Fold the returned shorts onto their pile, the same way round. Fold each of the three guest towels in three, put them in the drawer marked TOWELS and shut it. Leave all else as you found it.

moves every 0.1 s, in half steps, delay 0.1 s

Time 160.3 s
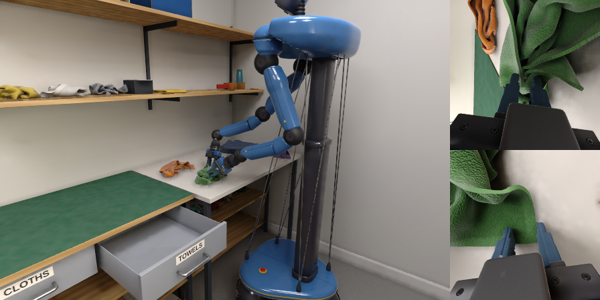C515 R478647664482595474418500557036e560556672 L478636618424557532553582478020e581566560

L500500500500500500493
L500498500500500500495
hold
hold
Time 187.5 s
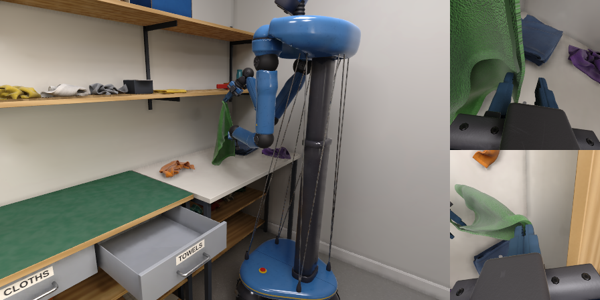C515 R500538706437575523433434534004e574564680 L519603706504541591600500495035e550575579

hold
hold
hold
hold
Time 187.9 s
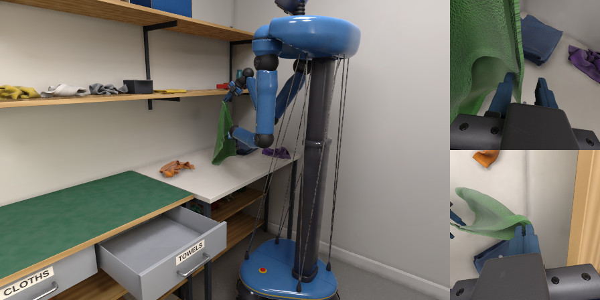C515 R500538706437574523433434534004e574564680 L519603706504541591600500495035e550575579

hold
hold
hold
hold
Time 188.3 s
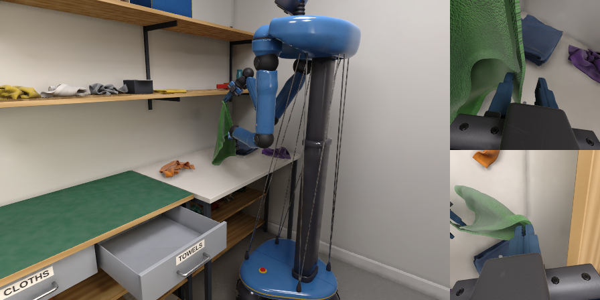C515 R500538706437575523433434534004e574564680 L519603706504541591600500495035e550575579

hold
hold
hold
hold
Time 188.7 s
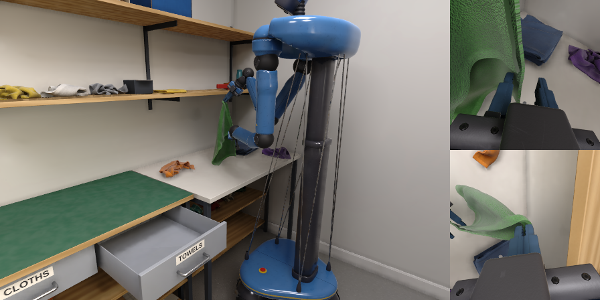C515 R500538706437574523433434534004e574564680 L519603706504541591600500495035e550575579

hold
hold
hold
hold
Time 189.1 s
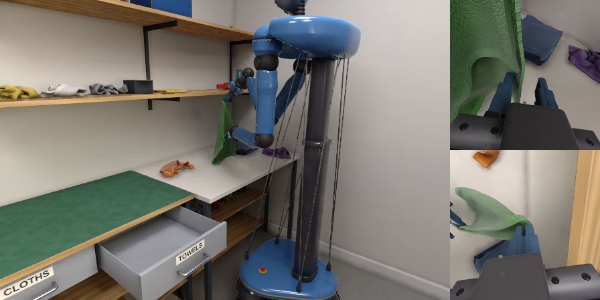C515 R500538706437574523433434534004e574564680 L519603706504541591600500495035e550575579

hold
hold
hold
hold
